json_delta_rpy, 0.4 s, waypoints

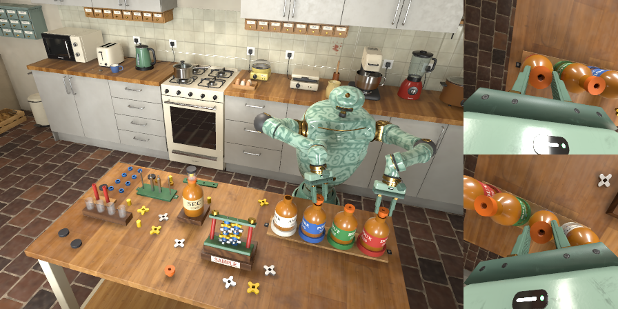R 578 -210 228, 37 11 -92, 31 -95 1, 40. L 652 36 224, 36 -12 -93, -31 -95 1, 41. Base. Camera 1588 -624 1106, -84 3 -54, 2 100 2

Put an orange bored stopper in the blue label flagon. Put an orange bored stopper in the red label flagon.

{"right": {"position": {"x": -0.1, "y": 0.1, "z": -8.9}, "rotation": {"roll": 0.1, "pitch": -0.1, "yaw": 0.0}, "grip": 0.01}, "left": {"position": {"x": -0.3, "y": 0.2, "z": -8.3}, "rotation": {"roll": 0.0, "pitch": 0.1, "yaw": 0.0}, "grip": 0.28}, "base": {"forward": 0.0, "left": -0.1, "turn_left": 0.0}}
